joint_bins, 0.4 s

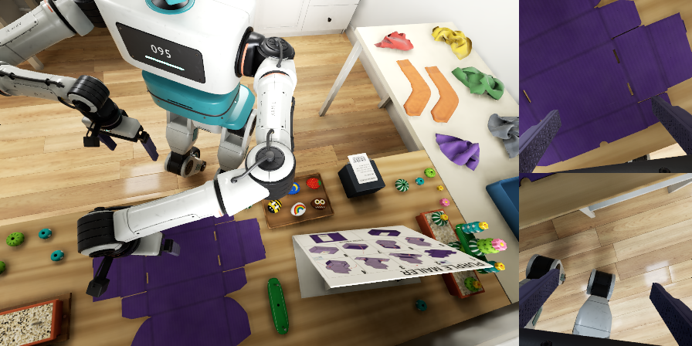R joints 77 35 -83 133 82 -97 90, 294 -103 118, 0 0 -100, 12 -99 0, 128. L joints 97 20 -103 74 -81 82 -109, 542 100 140, 0 0 -100, 30 -95 0, 128. Torso joints 317. Base. Camera 531 326 819, -41 -4 -91, -33 94 11

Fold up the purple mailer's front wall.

128 128 128 128 128 128 128 255 128 128 128 128 128 128 128 255 128 135 129 169
